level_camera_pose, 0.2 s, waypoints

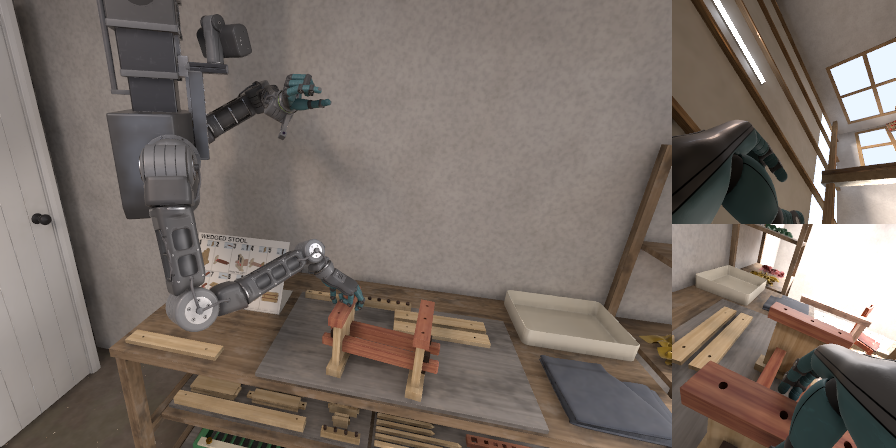R 57 611 950, 8 97 22, 95 -1 -32, 61, tips 15 9 125, 24 84 125, 6 85 126, -10 40 65. L -36 -9 870, 88 0 -47, 41 47 78, 22, tips 16 -21 124, 15 -72 125, 7 -43 74, -10 -40 66. Base. Camera 842, 1 34 94, 100 -4 0
R514653488508597522595499468061t500500500i500500500m500500500r500500500 L491498467588500453541547578022t500500500i500500500m500500500r500500500 B500500500

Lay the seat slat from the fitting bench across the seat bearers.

R514650488508597522595499468061t500501500i500501500r500501502
